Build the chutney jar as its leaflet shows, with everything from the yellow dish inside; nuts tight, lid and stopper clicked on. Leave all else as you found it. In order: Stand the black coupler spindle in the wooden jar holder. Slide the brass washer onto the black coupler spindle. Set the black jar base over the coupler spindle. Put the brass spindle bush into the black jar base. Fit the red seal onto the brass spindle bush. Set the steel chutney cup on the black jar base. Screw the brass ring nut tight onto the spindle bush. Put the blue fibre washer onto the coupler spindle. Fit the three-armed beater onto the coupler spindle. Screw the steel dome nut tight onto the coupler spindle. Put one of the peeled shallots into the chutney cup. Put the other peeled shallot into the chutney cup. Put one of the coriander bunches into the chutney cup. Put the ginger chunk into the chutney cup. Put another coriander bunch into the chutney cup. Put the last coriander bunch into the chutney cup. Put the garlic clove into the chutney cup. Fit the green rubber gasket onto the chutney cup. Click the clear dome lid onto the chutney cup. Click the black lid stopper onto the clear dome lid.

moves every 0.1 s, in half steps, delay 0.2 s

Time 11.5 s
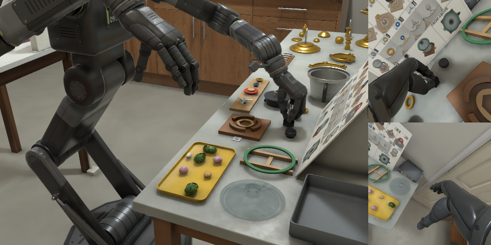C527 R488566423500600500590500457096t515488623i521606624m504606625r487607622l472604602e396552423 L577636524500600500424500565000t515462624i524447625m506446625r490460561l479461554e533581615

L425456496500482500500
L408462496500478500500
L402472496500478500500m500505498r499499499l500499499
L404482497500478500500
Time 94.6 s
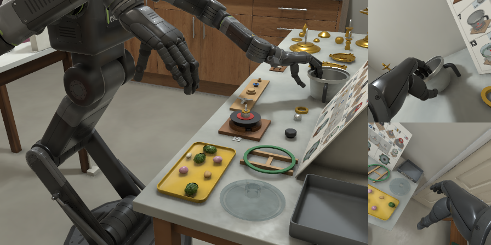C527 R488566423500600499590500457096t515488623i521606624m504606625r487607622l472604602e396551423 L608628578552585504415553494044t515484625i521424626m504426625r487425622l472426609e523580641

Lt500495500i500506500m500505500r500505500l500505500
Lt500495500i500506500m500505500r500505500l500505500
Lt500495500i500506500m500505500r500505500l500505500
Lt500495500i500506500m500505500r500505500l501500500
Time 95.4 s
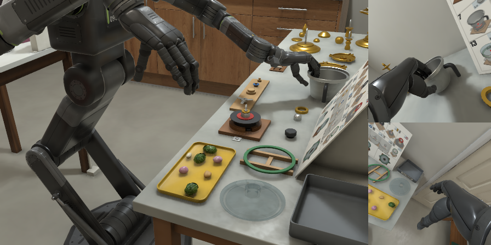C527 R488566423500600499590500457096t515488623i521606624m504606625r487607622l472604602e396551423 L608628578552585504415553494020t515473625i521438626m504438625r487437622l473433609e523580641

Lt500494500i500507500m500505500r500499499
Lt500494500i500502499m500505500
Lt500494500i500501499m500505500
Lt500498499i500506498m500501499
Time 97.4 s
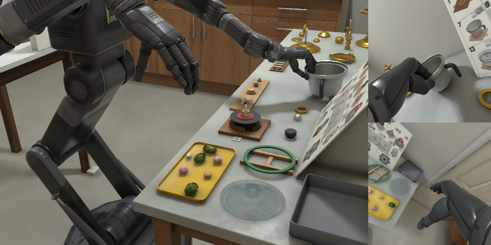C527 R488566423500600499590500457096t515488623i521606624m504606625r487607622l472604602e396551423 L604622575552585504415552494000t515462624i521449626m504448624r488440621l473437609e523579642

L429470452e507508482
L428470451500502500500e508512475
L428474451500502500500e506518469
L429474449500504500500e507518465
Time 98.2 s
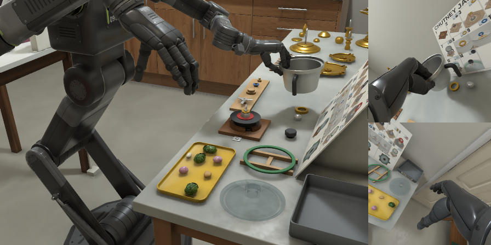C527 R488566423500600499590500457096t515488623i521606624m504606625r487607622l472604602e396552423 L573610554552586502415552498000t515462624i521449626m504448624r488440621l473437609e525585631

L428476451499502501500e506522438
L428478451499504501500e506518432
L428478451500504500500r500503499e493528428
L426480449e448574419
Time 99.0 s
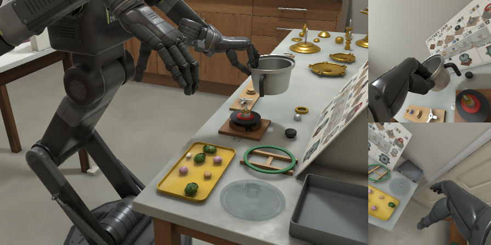C527 R488566423500600500590500457096t515488623i521606624m504606625r487607622l472604602e397552423 L544602532550586500414550501000t516462624i521449626m504448624r487442621l473438608e512607601

L435490458500502500500e422534434
L449500466e435526455
L466510477499502499500e442522476
L483516489e455518494
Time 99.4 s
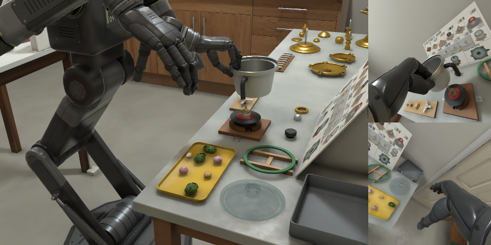C527 R488566423500600500590500457096t515488623i521606624m504606625r487607622l472604602e397552423 L530599523549587499413549502000t516462624i521449626m504448624r487442621l473438608e495614587

L494514497e469512503
L501508501e486506503
hold
hold
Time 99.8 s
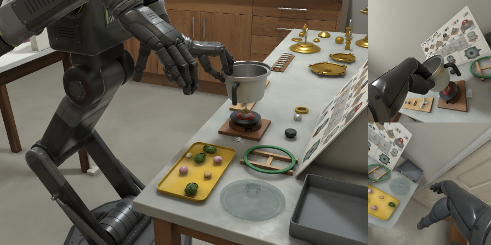C527 R488566423500600499590500457096t515488623i521606624m504606625r487607622l472604602e397552423 L526602521550587499413550502000t516462624i521449626m504448624r487442621l473438608e488617587

hold
hold
hold
hold
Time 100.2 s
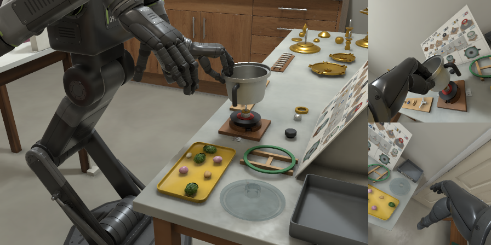C527 R488566423500600500590500457096t515488623i521606624m504606625r487607622l472604602e397552423 L527603521550587499413550502000t516462624i521449626m504448624r487442621l473438608e488617587

L501498504
hold
Lt502468484i498518492r501503499
hold
hold
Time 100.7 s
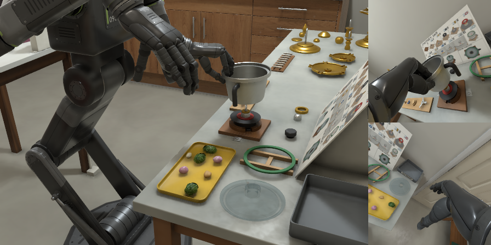C527 R488566423500600499590500457096t515488623i521606624m504606625r487607622l472604602e397552423 L527603521550587499413550502000t516462624i521449626m504448624r487442621l473438608e489617588

hold
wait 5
L503502503499502501500e490504501
L504510504497502503500e477508506
L503526503e467512513
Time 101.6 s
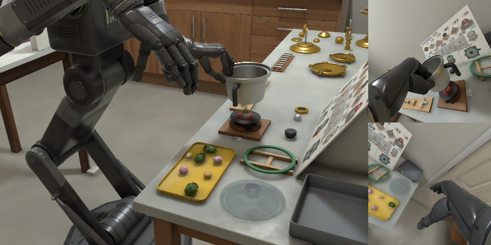C527 R488566423500600499590500457096t515488623i521606624m504606625r487607622l472604602e397552423 L527603521549587498413549502000t516462624i521448626m504448624r488442621l473438608e488618588

L501538501499500501500e470510518
L500542503
L500536503
L501522501
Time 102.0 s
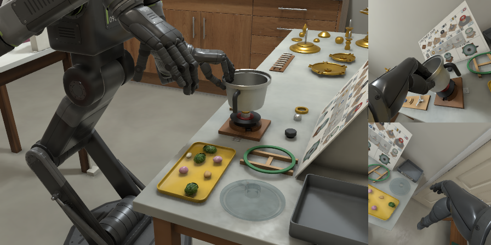C527 R488566423500600499590500457096t515488623i521606624m504606625r487607622l472604602e397552423 L527610521548588497412548502000t516462624i521448626m504448624r488442621l473438608e482620591

L501510501
L501502501
hold
L500500503
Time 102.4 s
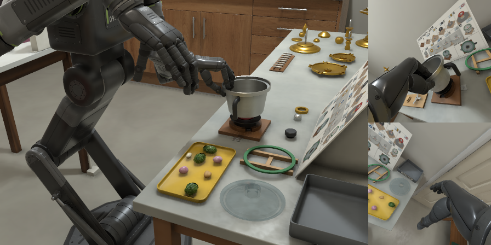C527 R488566423500600499590500457096t515488623i521606624m504606625r487607622l472604602e397552423 L527614521548588497412548502000t516462624i521448626m504448624r488442621l473438608e481620593

hold
hold
L499498501
L500500500
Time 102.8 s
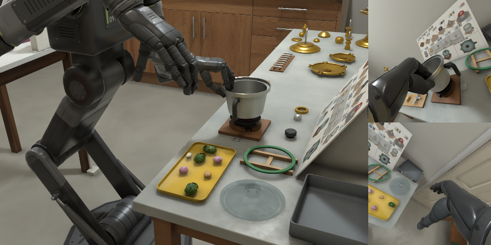C527 R488566423500600499590500457096t515488623i521606624m504606625r487607622l472604602e397552423 L527614521548588497412548502000t516462624i521448626m504448624r488442621l473438608e481620594

hold
hold
L503498500
L501500501
Lt501468484m500508496r500503499l500499501
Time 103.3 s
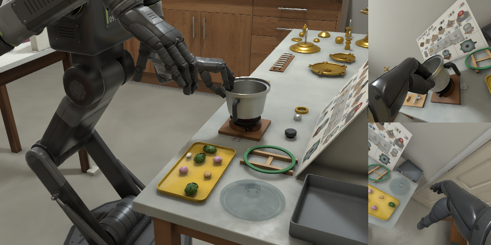C527 R488566423500600499590500457096t515488623i521606624m504606625r487607622l472604602e397552423 L527614521548588497412548502000t516462624i521448626m504448624r488442621l473438608e481620593

L500500503
L500500503
L500506503l500501500
L501510501
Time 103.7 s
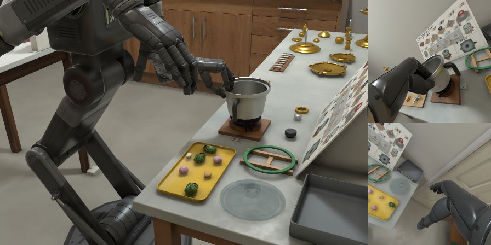C527 R488566423500600499590500457096t515488623i521606624m504606625r487607622l472604602e397552423 L527615521548588497412548502000t515462624i521448626m504448624r487442621l473437609e481620594

L501510501
L501508501
hold
L499502501
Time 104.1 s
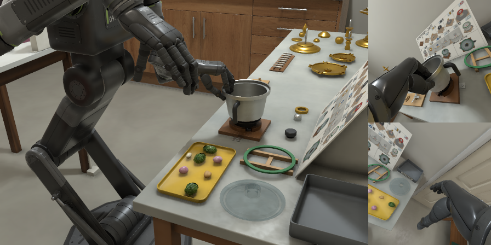C527 R488566423500600499590500457096t515488623i521606624m504606625r487607622l472604602e397552423 L527617521548588497412548502000t515462624i521448626m503448624r487442621l473438609e481621595

hold
hold
hold
Lt500483494i499510497m501504498r500502499
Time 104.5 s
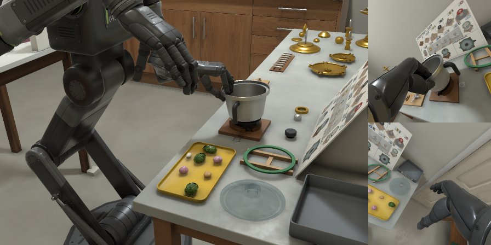C527 R488566423500600499590500457096t515488623i521606624m504606625r487607622l472604602e397552423 L527617521548588497412548502000t515462624i521448626m503448624r487442621l473438609e480621595

Lt500501500i500501500m500501500r500501500
Li500499500m500499500r500499500l500499500
Lt500501500i500498500m500498500r500498500l500497500
Lt500500499i500497500m500497500r500497500l500496500
L503502503t500501499i500493501m500497500r500496500l500496500
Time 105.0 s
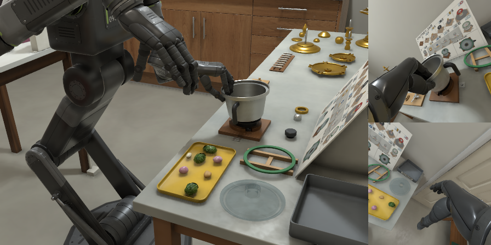C527 R488566423500600499590500457096t515488623i521606624m504606625r487607622l472604602e397552423 L527617521548588497412548502003t516465625i521448626m503448625r487442621l473438609e480621595

Lt500507499i500484500m500491500r500491500l500492500
Lt499514499i500479498m500486500r500489500l500488500
Lt500515500i500480497m500485500r500488501
Lt500509501i500489499m500488501r500490501l500490500
